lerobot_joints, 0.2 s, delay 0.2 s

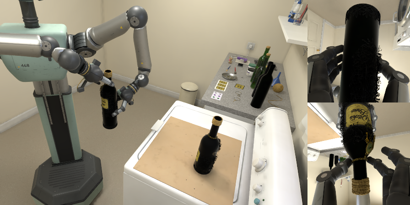R joints 111 -6 -95 83 -31 40 -5, 359 323 295, -42 63 -66, -83 -55 0, 33, tips 0 -24 144, 23 58 147, 0 26 149, -23 58 147. L joints 140 40 127 126 69 34 -19, 352 326 135, 35 -81 -48, 92 40 -1, 67, tips 0 45 145, 23 -39 147, 0 -40 147, -23 -36 146. Torso joints 783. Camera 1198 233 731, -78 31 -54, 31 95 8
{"right_j1.pos": 111.1, "right_j2.pos": -6.0, "right_j3.pos": -95.3, "right_j4.pos": 83.0, "right_j5.pos": -31.3, "right_j6.pos": 39.7, "right_j7.pos": -5.3, "right_grip.pos": 26, "right_thumb_x.pos": 0.0, "right_thumb_y.pos": -24.4, "right_thumb_z.pos": 144.4, "right_index_x.pos": 23.0, "right_index_y.pos": 58.0, "right_index_z.pos": 146.7, "right_middle_x.pos": 0.0, "right_middle_y.pos": 25.8, "right_middle_z.pos": 149.2, "right_ring_x.pos": -23.0, "right_ring_y.pos": 58.0, "right_ring_z.pos": 146.7, "left_j1.pos": 140.3, "left_j2.pos": 39.7, "left_j3.pos": 126.6, "left_j4.pos": 125.6, "left_j5.pos": 68.7, "left_j6.pos": 33.8, "left_j7.pos": -18.6, "left_grip.pos": 53, "left_thumb_x.pos": 0.0, "left_thumb_y.pos": 44.7, "left_thumb_z.pos": 144.9, "left_index_x.pos": 23.0, "left_index_y.pos": -38.9, "left_index_z.pos": 146.8, "left_middle_x.pos": 0.0, "left_middle_y.pos": -39.6, "left_middle_z.pos": 146.8, "left_ring_x.pos": -23.0, "left_ring_y.pos": -36.3, "left_ring_z.pos": 146.4, "t1.pos": 783.1}

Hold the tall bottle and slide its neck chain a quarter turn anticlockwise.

{"right_j1.pos": 112.7, "right_j2.pos": -13.9, "right_j3.pos": -101.4, "right_j4.pos": 67.8, "right_j5.pos": -28.5, "right_j6.pos": 60.6, "right_j7.pos": -18.3, "right_grip.pos": 14, "right_thumb_x.pos": 0.0, "right_thumb_y.pos": -22.9, "right_thumb_z.pos": 144.0, "right_index_x.pos": 23.0, "right_index_y.pos": 58.0, "right_index_z.pos": 146.8, "right_middle_x.pos": 0.0, "right_middle_y.pos": 21.9, "right_middle_z.pos": 148.4, "right_ring_x.pos": -23.0, "right_ring_y.pos": 58.0, "right_ring_z.pos": 146.8, "left_j1.pos": 140.3, "left_j2.pos": 39.9, "left_j3.pos": 126.5, "left_j4.pos": 125.6, "left_j5.pos": 69.0, "left_j6.pos": 33.9, "left_j7.pos": -18.8, "left_grip.pos": 41, "left_thumb_x.pos": 0.0, "left_thumb_y.pos": 21.2, "left_thumb_z.pos": 141.2, "left_index_x.pos": 23.0, "left_index_y.pos": -24.0, "left_index_z.pos": 144.8, "left_middle_x.pos": 0.0, "left_middle_y.pos": -23.7, "left_middle_z.pos": 144.9, "left_ring_x.pos": -23.0, "left_ring_y.pos": -25.0, "left_ring_z.pos": 144.5, "t1.pos": 783.3}
